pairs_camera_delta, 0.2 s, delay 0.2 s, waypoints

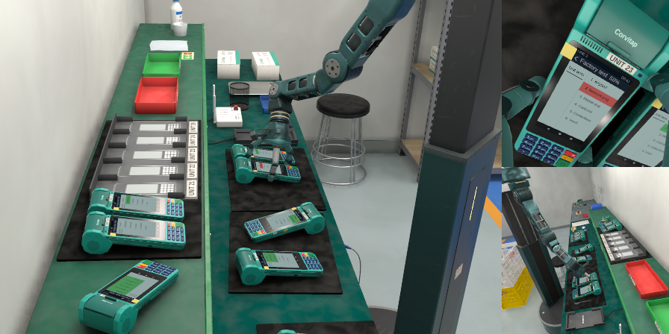R 58 3 1954, -20 89 42, -9 -44 89, 116, tips 0 -57 155, 63 36 152, -60 35 152. Base. Camera 906, 3 -90 -44

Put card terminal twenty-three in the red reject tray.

position x=+0 y=+1 z=+1 rotation rx=+0.1 ry=+0.0 rz=-0.1 grip=-16 thumb thumb_x=+0 thumb_y=+27 thumb_z=-2 index index_x=-10 index_y=-6 index_z=+1 middle middle_x=+16 middle_y=-9 middle_z=+1 | base forward=+0 left=+0 turn_left=+0.0
